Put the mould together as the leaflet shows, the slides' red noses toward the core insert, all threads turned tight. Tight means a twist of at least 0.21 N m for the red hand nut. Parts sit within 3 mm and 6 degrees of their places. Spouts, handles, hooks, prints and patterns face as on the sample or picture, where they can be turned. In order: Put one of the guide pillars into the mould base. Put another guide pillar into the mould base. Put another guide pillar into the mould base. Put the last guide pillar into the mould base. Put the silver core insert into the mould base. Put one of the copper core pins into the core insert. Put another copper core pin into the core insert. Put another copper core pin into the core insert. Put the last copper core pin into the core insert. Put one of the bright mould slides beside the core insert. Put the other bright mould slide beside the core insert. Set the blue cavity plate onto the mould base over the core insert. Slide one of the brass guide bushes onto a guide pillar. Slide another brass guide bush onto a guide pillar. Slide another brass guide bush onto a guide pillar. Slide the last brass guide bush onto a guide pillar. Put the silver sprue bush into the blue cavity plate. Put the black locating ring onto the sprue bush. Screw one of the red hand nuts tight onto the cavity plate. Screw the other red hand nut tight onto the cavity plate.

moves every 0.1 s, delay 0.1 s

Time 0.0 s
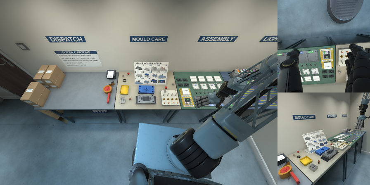C559 R657722350500600499401500513152t500408676i530590678m500590678r470590678e633545315

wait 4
R500499500e498501497
Re497502496
Re497502495
Re497502495
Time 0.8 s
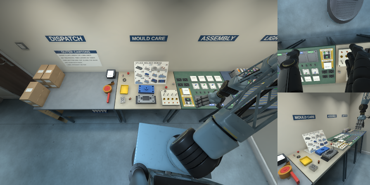C559 R657719350500600499401500513152t500408676i530590678m500590678r470590678e632543314

Re496502495
Re496503494
Re496503493
Re495504492
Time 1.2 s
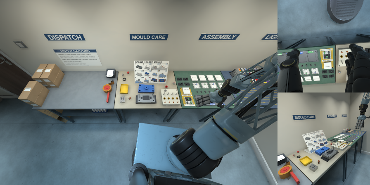C559 R657716350500600499401500513152t500408676i530590678m500590678r470590678e631541312

Re494504492
Re494505491
R500499500e493505490
Re493506490
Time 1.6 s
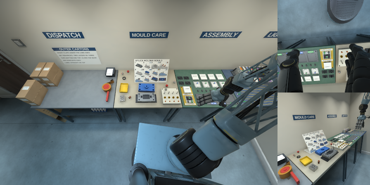C559 R657708350500600500401500513152t500408676i530590678m500590678r470590678e628535308

Re493506490
Re492507489
Re491508489
Re490508488
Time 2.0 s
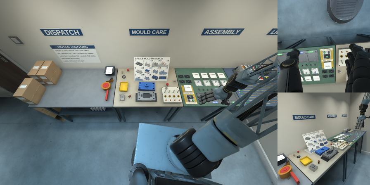C559 R657701350500600499401500513152t500408676i530590678m500590678r470590678e624531304

Re490509488
Re490510488
Re490510488
Re490510488
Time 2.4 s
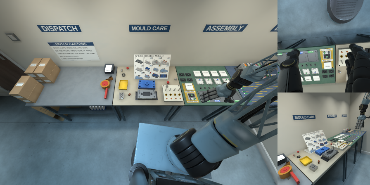C559 R657692350500600500401500514152t500408676i530590678m500590678r470590678e620526299

Re490510489
Re490510489
Re490511490
Re489511490
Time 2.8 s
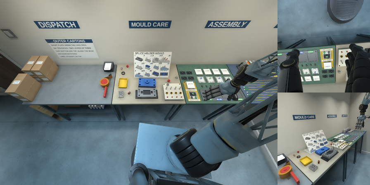C559 R657683349500600500401500513152t500408676i530590678m500590678r470590678e616521294

Re489512490
R500499500e489512490
Re489512490
Re489513491
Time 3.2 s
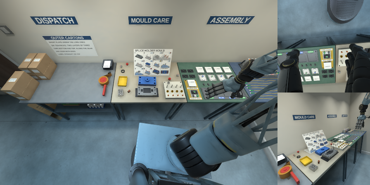C559 R657674350500600500401500513152t500408676i530590678m500590678r470590678e611517290

Re489514491
Re489514491
Re489514491
Re489514492
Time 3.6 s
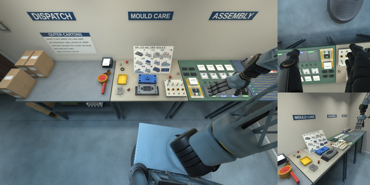C559 R657665350500600500401500513152t500408676i530590678m500590678r470590678e607514286

Re489514492
Re489515492
Re489516492
Re489516493
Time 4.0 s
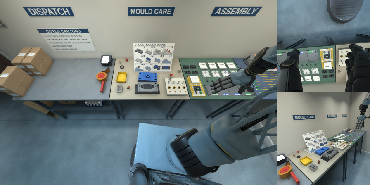C559 R657656349500600500401500514152t500408676i530590678m500590678r470590678e602511282

Re489516493
Re489516493
R500501500e490517493
Re489517494
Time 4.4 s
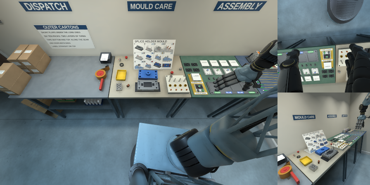C559 R657647350500600500401500513152t500408676i530590678m500590678r470590678e597508279

Re489517494
Re491515494
Re493513495
Re494512496
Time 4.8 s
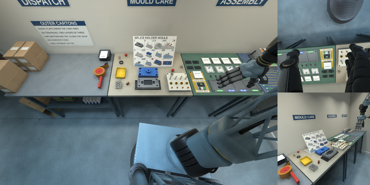C559 R657639350500600500401500514152t500408676i530590678m500590678r470590678e593507277

R500501500e494512497
Re494511497
Re495509497
Re496508498
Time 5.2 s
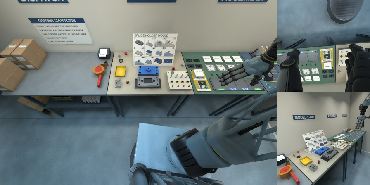C559 R657633349500600499401500514152t500408676i530590678m500590678r470590678e591505276

Re497507498
hold
Re498505499
hold
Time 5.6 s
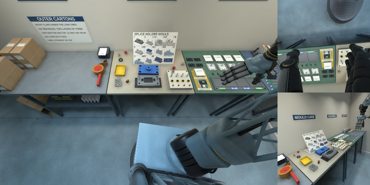C559 R657630350500600499401500514152t500408676i530590678m500590678r470590678e589505275

hold
Re499502499
hold
hold
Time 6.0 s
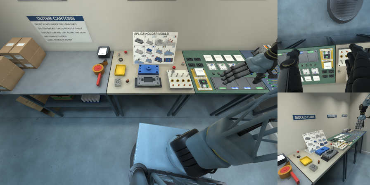C559 R657630350500600499401500514152t500408676i530590678m500590678r470590678e589505275

hold
hold
hold
B505500507
B517500521
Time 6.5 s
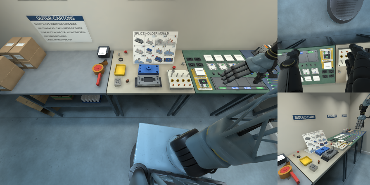C559 R657629350500600500401500514152t500408676i530590678m500590678r470590678e589505275

R499501502 B530501538
B541502552
R498501502 B548503561
B551503563
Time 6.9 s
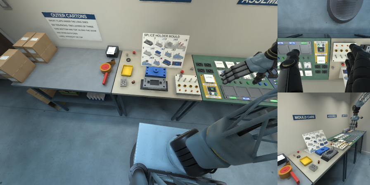C559 R657630350500600500401500514152t500408676i530590678m500590678r470590678e589505275

B549503560
B542502551
B531501538
R501499498 B518501522
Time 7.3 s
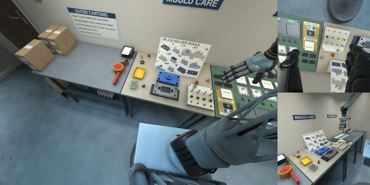C559 R657630350500600499401500514152t500408676i530590678m500590678r470590678e589505273

hold
R501499497
hold
hold
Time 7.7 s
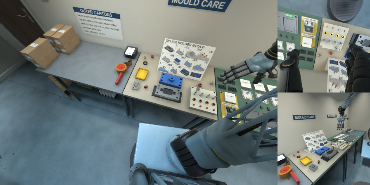C559 R657630350500600499401500514152t500408676i530590678m500590678r470590678e589505275

hold
Ri500502499r500502499
Ri500511495r500511495
R500500500i500517491r500517491
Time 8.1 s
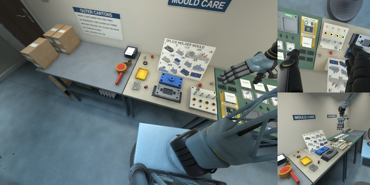C559 R657630349500600499401500514152t500408676i530593677m500590678r470593677e589505275

Ri500523487r500523487
Ri500521487r500521487
Ri500518487r500518487
Ri500511491r500511491
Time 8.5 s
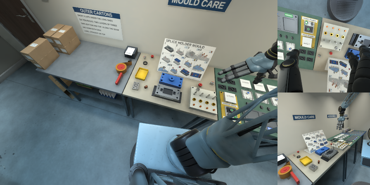C559 R657630349500600499401500514152t500407676i530620661m500590678r470620661e589505274

hold
hold
R499497500500501500500t500504500m500497500
R498495501500502500500t500507500m500493500
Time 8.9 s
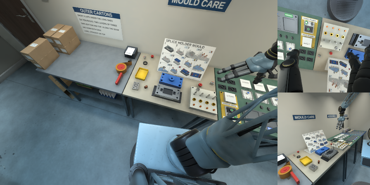C559 R657629349500600499401500514152t500408676i530624657m500590678r470624657e589505274

R495497502500502500500t500510500m500490500
R492502503500503500500t500510500m500490500
R491507503500503500500t500510499m500490499
R491509503500504500500t500508499m500490499
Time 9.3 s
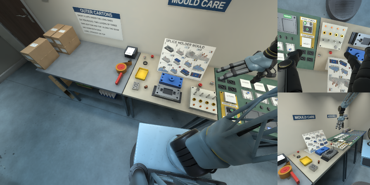C559 R654630351500600499402500518133t500420676i530624657m500577679r470624657e587505275

R491511504500505500500t500507500m500489500
R490512504500505501500t500506500m500489500
R489513504500505501500t500507500m500489500
R490513503500506500500t500507500m500489500
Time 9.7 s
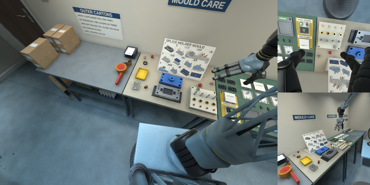C559 R650635352499600499403500525112t500428676i530624657m500563678r470624657e588505276

R491513503500506500500t500508500m500489500
R491513504501506500500t500508499m500488500
R491513504501506500500t500509500m500488498
R491513503500506500500t500509500m500488493
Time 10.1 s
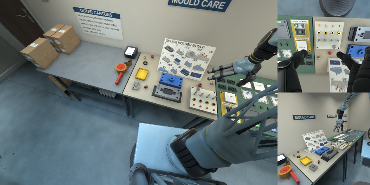C559 R646640354500600500406500534090t500437676i530624657m500549678r470624657e589506278

R491513503500506501500t500509500m500489488
R492513503500506501500t500509500m500489485
R492512503500506500500t500509500m500490489
R492511503500505500500t500510497m500490494
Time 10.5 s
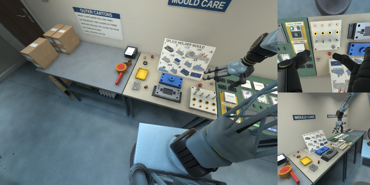C559 R643646355499600500409499542065t500446676i530624657m500534662r470624657e590506280

R491512503501505500500t500511492m500490498
R492512503501506500500t500511487m500494499
R492512502500506500500t500511484m500496499
R492511503500506500500t500510489
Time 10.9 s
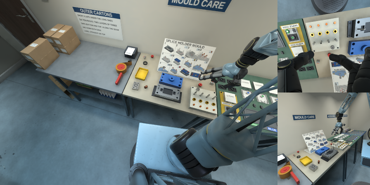C559 R639651356499600500414499550040t500462662i530624657m500526660r470624657e591507282

R492512503500506501500t500509494m500499500
R492512502500506501500t500507498
R493512503500506500500t500506500
R492511503501506500500t500494503m500499500
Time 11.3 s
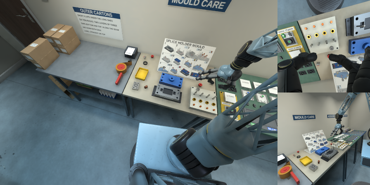C559 R636656357498600500418499557032t500470657i530624657m500525660r470624657e592508285

R492511503501506500500t500503500
R492512502500506500500t500503500
R492513503500505500500
R492512504500505500500
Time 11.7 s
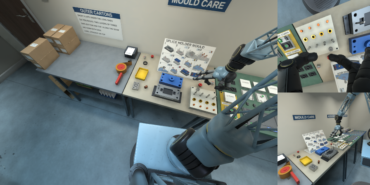C559 R632661359499600501423498564029t500472658i530624657m500524660r470624657e593509288

R492511503500506500500
R492512503501506500500
R491513503501506500500
R492513502500506501500
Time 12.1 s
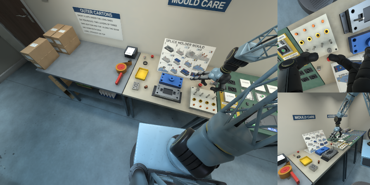C559 R629666360499600501429498570028t500473658i530624657m500524660r470624657e593510291

R492513503500506501500
R492513503500506500500
R491514503500506500500
R491514503501505500500
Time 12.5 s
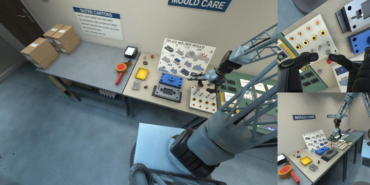C559 R625672361498600501436498577028t500473658i530624657m500524660r470624657e595512296

R491514503501505500500
R491514503500505500500
R492513503500505500500
R494513502500505500500
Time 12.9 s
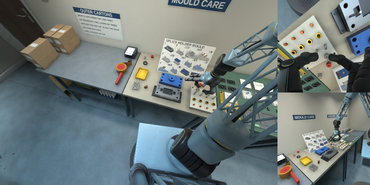C559 R622678362498600502442498581028t500473658i530624657m500524660r470624657e595514300

R495511502501504500500
R495510502501503500500
R497508501500502500500
R498507500500502500500
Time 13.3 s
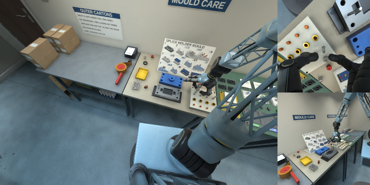C559 R620682363498600502446497584028t500473658i530624657m500524660r470624657e596516303

hold
hold
hold
R500500500
